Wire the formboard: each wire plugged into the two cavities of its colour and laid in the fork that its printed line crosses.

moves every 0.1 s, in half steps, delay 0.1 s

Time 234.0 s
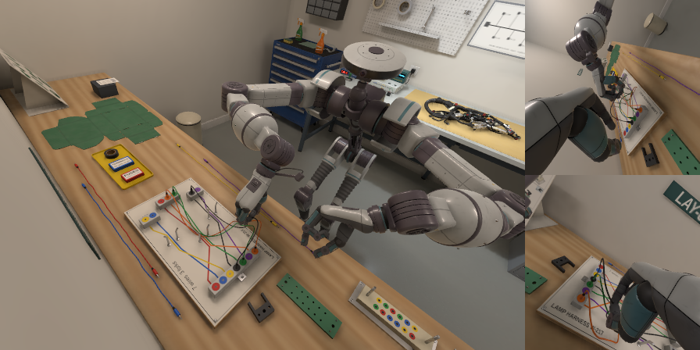C541 R507656368498600498432497427000t525551632i528564634m509556579e485611497 L552635334452579463573512433010t522464653i523421655m508446593e701618362

R454462428
R456462429
R462458430
R470454434
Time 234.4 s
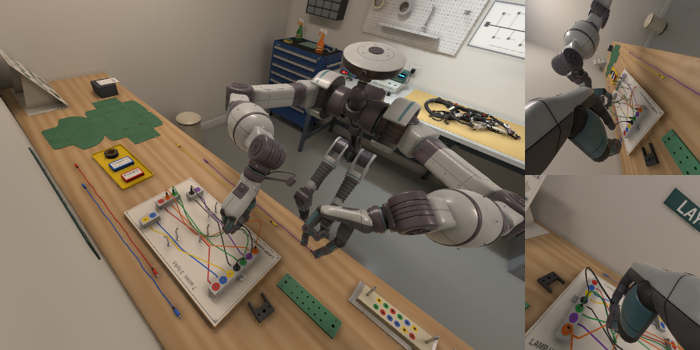C541 R498648353498600499432498427000t525551632i528564634m509556579e492607486 L552635334452579463573512433010t522464653i523421655m508446593e701618362

R487450443
R501450455
R513450464
R519450469
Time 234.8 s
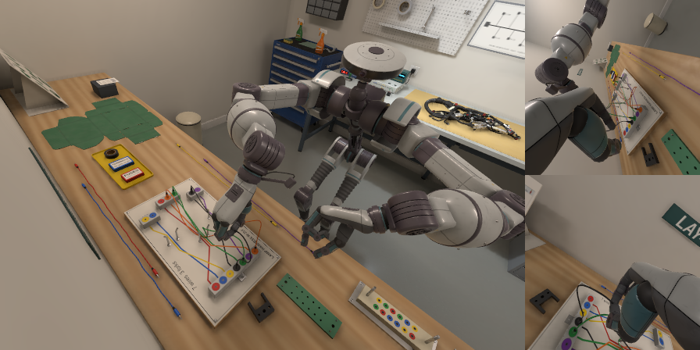C541 R497638343498600498432497427000t525551632i528564634m509556579e499601477 L552635334452579463573512433010t522464653i523421655m508446593e701618362

R519460476
R516472483
R507484490t503520488
hold
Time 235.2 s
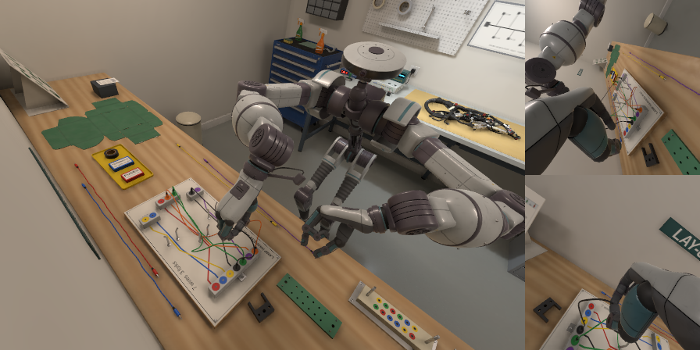C541 R499632340497600498432497427000t525550632i528564634m509556579e502598474 L552635334452579463573512433010t522464653i523421655m508446593e700618362

hold
hold
Rt503521487i504481487
hold
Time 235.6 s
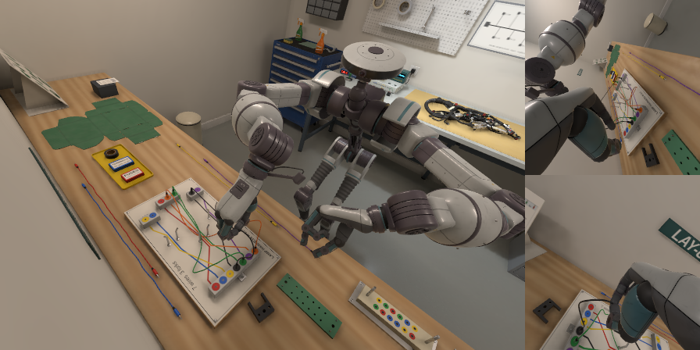C541 R499632340497600498432496427000t524550633i528564634m509556579e502598474 L552635334452579463573512433010t522464653i523421655m508446593e701618362

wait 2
R515502506
R526508516
R535514528
R542520536
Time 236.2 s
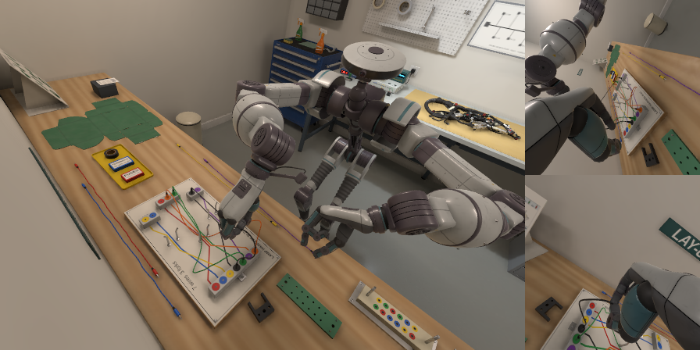C541 R502633342497600497432496427000t524551632i528564634m509556579e500599476 L552635334452579463573512433010t522464653i523421655m508446593e701618362

R544524541
R544526544
R540526544
R539526541
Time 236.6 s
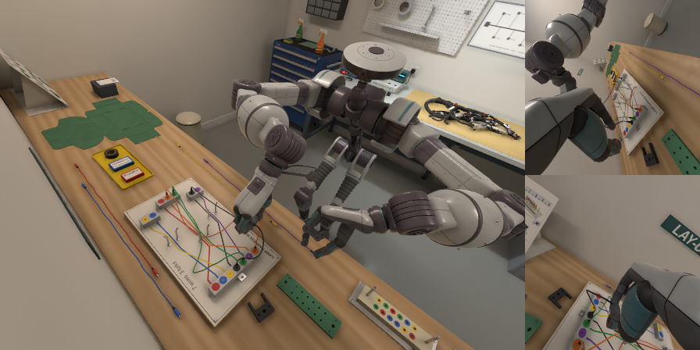C541 R511638350497600497432496427000t524551632i528564634m509556579e496600482 L552635334452579463573513433010t522464653i523421655m508446593e701618362

R530520532
R522514523
R510508510
R503504504
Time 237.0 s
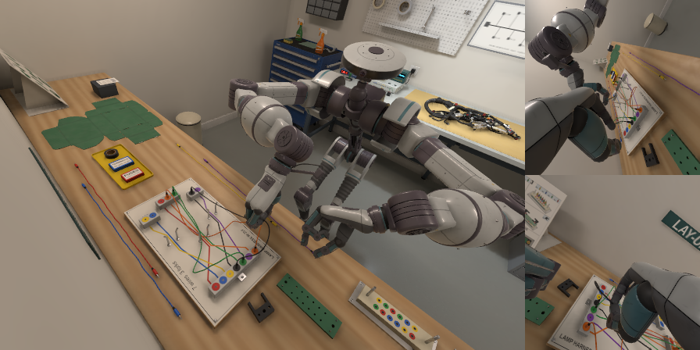C541 R517641356497600497432496427000t524551632i528564634m509556579e493602485 L552635334452579463573513433010t522464653i523421655m508446593e701618362

hold
hold
hold
R501508512
R503520524
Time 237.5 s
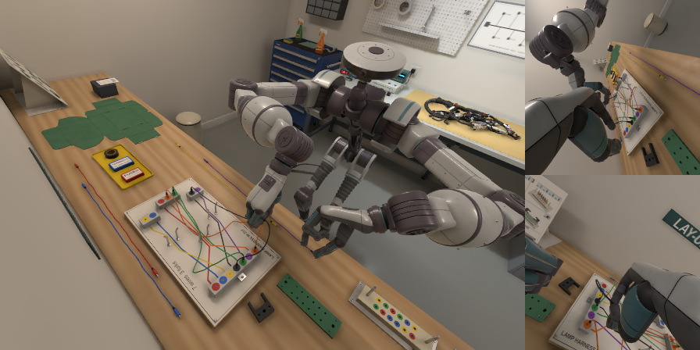C541 R517641356497600498432496427000t524551632i528564634m509556579e493602485 L552635334452579463573512433010t522464653i523421655m508446593e701618362

R503530538
R502532542
R501528537
R502522526
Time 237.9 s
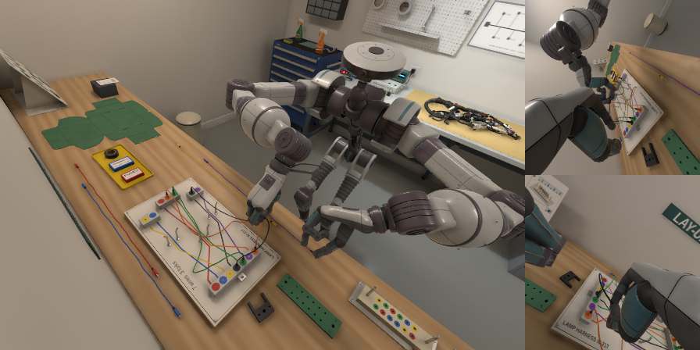C541 R518647364497600498432496427000t524551632i528564634m509556579e489605491 L552635334452579463573512433010t522464653i523421655m508446593e701618362

R501512514
hold
hold
hold
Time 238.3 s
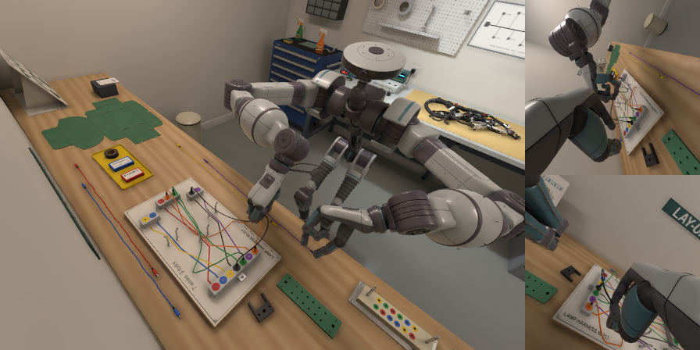C541 R518650367497600498432496427000t524551632i528564634m509556579e488606493 L552635334452579463573512433010t522464653i523421655m508446593e701618362

hold
R497512505
R494524511
R490536515
R489540517
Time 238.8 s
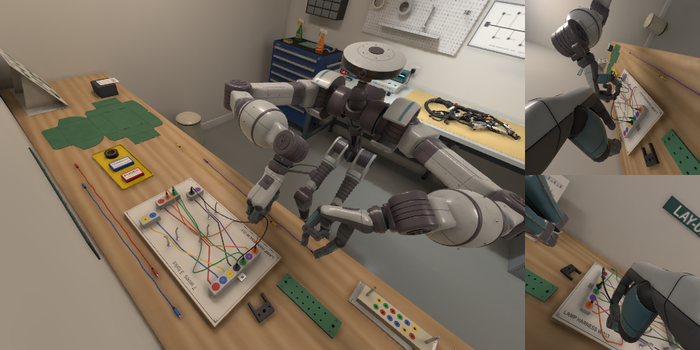C541 R517653368497600498432497427000t524551632i528564634m509556579e487608494 L552635334452579463573512433010t522464653i523421655m508446593e701618362

R491544518
R495544518
R499542520
R503542520
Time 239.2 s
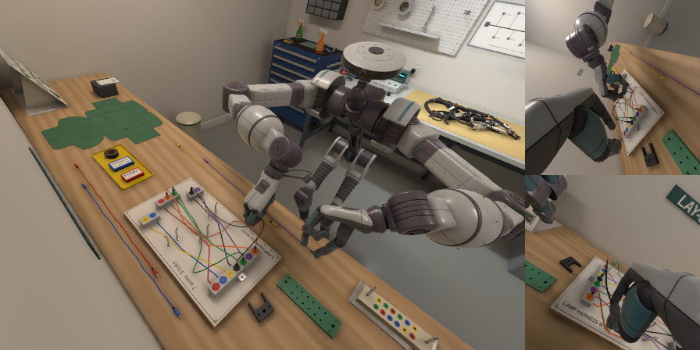C541 R516662372497600498432497427000t524551632i528564634m509556579e485613498 L552635334452579463573512433010t522464653i523421655m508446593e701618362

R508542520
R512542520
R509534516
R510526512
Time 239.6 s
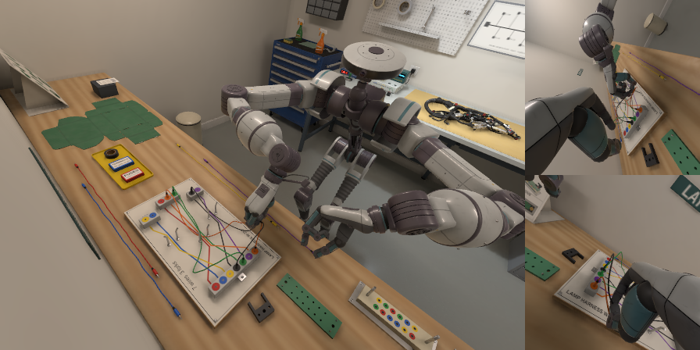C541 R517670376497600498432496427000t524551632i528564634m509556579e483617501 L552635334452579463573512433010t522464653i523421655m508446593e701618362

hold
R502504501
R500500500
hold
hold
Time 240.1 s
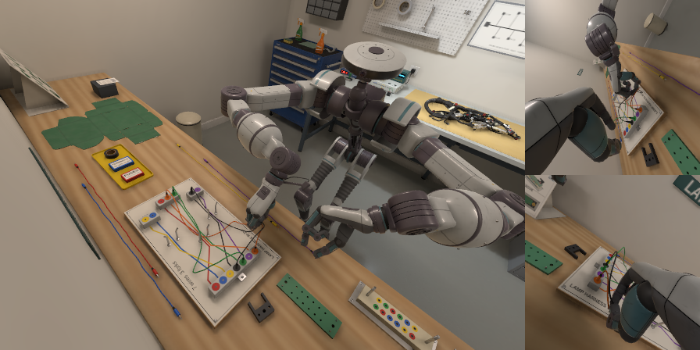C541 R518673377497600498432497427000t524551632i528564634m509556579e483618501 L552635334452579463573512433010t522464653i523421655m508446593e701618362

R506514501
R512528502
R514536503
R511530501t503520488i504481488
R506520501t502511494i502491493m500500503
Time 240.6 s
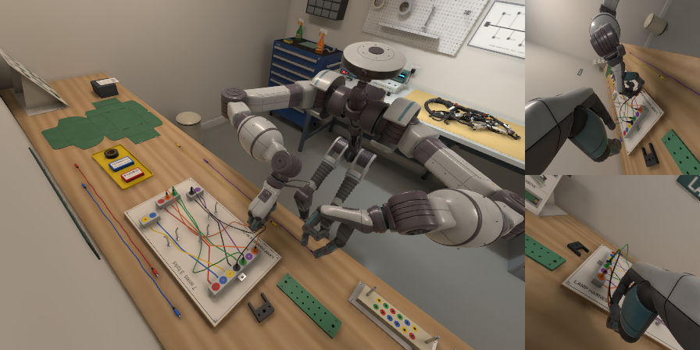C541 R520678377497600498432497427000t524551632i528564634m509556579e484621500 L552635334452579463573512433010t522464653i523421655m508446593e701618362

Rt501492499i499510499m500500507
Rt500480501i498519501m500497510
Rt500477503i497522502m500498510
Rt499481503i497518501m499500507
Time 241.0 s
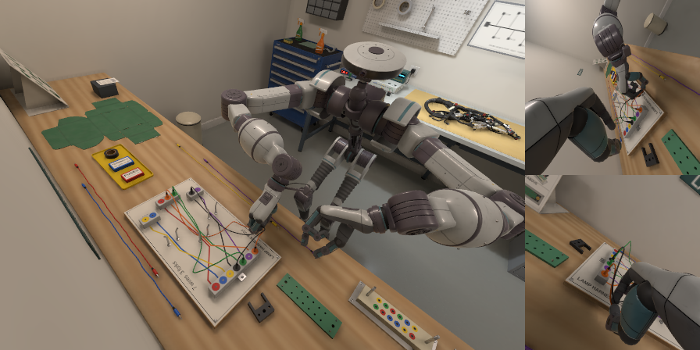C541 R521680377497600498432497427006t525539633i527577634m509554587e484621500 L552635334452579463573512433010t522464653i523421655m508446593e701618362

Rt500493500i499508500
R500500500m500501502
Rt500501499
hold
hold
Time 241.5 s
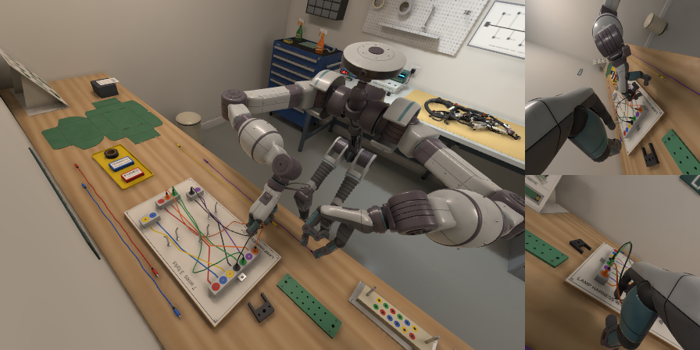C541 R521680377497600498432497427024t524528633i525589635m509554593e484621500 L552635334452579463573512433010t522464653i523421655m508446593e701618362

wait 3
R500498500
R500496500
R500492500
R500488500
R500482500
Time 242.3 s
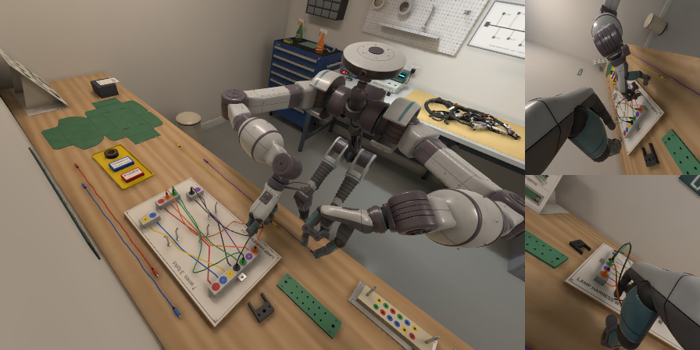C541 R521678377497600498432497427024t524528633i525589635m509554593e484621500 L552635334452579463573512433010t522464653i523421655m508446593e701618362

R502474501
R503462504
R503436506
R497410510
